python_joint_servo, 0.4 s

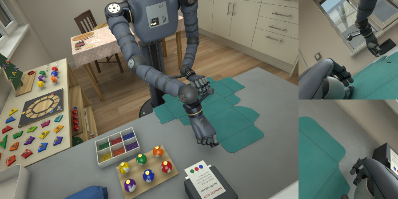R joints 56 3 -41 39 26 -57 17, 724 -98 776, -10 -2 -99, 99 13 -11, 32, tips 15 14 109, 15 80 110, 6 43 75, -10 40 66, -21 39 60. L joints -11 13 -40 99 -99 -39 104, 473 58 781, 82 -5 -57, -57 4 -82, 4, tips 15 -39 123, 21 -58 125, 4 -57 126, -13 -58 122, -28 -60 110. Torso joints 687. Base. Camera 1078 -374 1410, -74 17 -65, 36 92 -17
right.servo_j([0.980, 0.049, -0.724, 0.672, 0.449, -0.993, 0.305])
right.gripper.move(0.032)
right.move_thumb(0.015, 0.014, 0.109)
right.move_index(0.015, 0.080, 0.110)
right.move_middle(0.006, 0.043, 0.075)
right.move_ring(-0.010, 0.040, 0.066)
right.move_little(-0.021, 0.039, 0.060)
left.servo_j([-0.183, 0.232, -0.699, 1.734, -1.731, -0.675, 1.816])
left.gripper.move(0.004)
left.move_thumb(0.015, -0.039, 0.123)
left.move_index(0.021, -0.058, 0.125)
left.move_middle(0.004, -0.057, 0.126)
left.move_ring(-0.013, -0.058, 0.122)
left.move_little(-0.028, -0.060, 0.110)
torso.move(0.687)
base.move(0.000, 0.000, 0.000)

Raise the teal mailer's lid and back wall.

right.servo_j([0.984, 0.045, -0.723, 0.659, 0.451, -0.988, 0.301])
right.move_middle(0.006, 0.043, 0.074)
right.move_ring(-0.010, 0.040, 0.067)
right.move_little(-0.021, 0.039, 0.059)
left.servo_j([-0.170, 0.234, -0.710, 1.697, -1.751, -0.688, 1.854])
left.gripper.move(0.010)
left.move_thumb(0.015, -0.033, 0.125)
